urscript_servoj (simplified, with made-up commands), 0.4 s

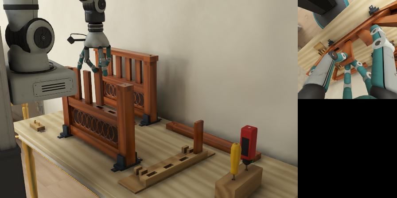R joints -23 -7 143 0 44 14, 338 120 362, 0 0 -100, 99 16 -1, 9, tips 0 -12 146, 90 -29 145, 7 11 145, -7 11 145, -96 -31 142. Torso joints 756. Base. Camera -218 -1112 650, 52 80 -30, 84 -55 -1
servoj([-0.4038, -0.1218, 2.4993, -0.0008, 0.7691, 0.2439])
rq_move(240)
set_thumb([0.000, -0.012, 0.146])
set_index([0.090, -0.029, 0.145])
set_middle([0.007, 0.011, 0.145])
set_ring([-0.007, 0.011, 0.145])
set_little([-0.096, -0.031, 0.142])
set_torso([0.756])
set_base([0.000, 0.000, 0.0000])

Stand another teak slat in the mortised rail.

servoj([-0.4032, -0.0496, 2.5046, 0.0002, 0.7054, 0.2399])
rq_move(232)
set_thumb([0.000, 0.017, 0.122])
set_middle([-0.001, -0.014, 0.127])
set_ring([0.001, -0.014, 0.127])
